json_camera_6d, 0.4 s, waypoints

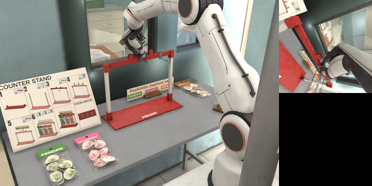R 9 -201 1340, 47 58 67, -61 -33 72, 0, tips 30 50 177, 30 83 180, 8 50 102, -13 47 96, -28 48 87. Base. Camera 722, -1 -90 -43
{"arm": {"position": [0.009, -0.201, 1.340], "rotation": [-0.638, 0.745, -0.196, -0.609, -0.332, 0.721], "gripper": 0.000, "thumb": [0.030, 0.050, 0.177], "index": [0.030, 0.083, 0.180], "middle": [0.008, 0.050, 0.102], "ring": [-0.013, 0.047, 0.096], "little": [-0.028, 0.048, 0.087]}, "base": [0.000, 0.000, 0.000]}

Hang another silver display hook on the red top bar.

{"arm": {"position": [0.009, -0.195, 1.342], "rotation": [-0.650, 0.739, -0.179, -0.595, -0.347, 0.725], "gripper": 0.000, "thumb": [0.031, 0.057, 0.174], "index": [0.030, 0.076, 0.177], "middle": [0.008, 0.051, 0.103], "ring": [-0.013, 0.047, 0.095], "little": [-0.026, 0.048, 0.088]}, "base": [0.000, 0.000, 0.000]}
